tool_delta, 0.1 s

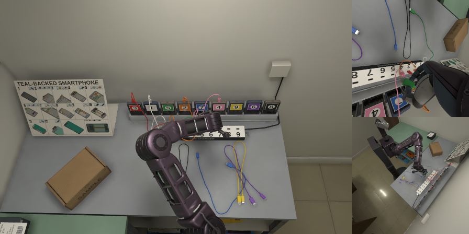R 33 1064 609, 23 64 73, -76 59 -27, 5, tips 15 27 90, 15 51 92, 6 38 53, -8 36 46, -18 35 42. Base. Camera 1240, -7 85 52, 100 8 0

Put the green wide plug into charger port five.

R509513527493492529495t501512494i502489494m500500500r500500500l500500500 B500500500
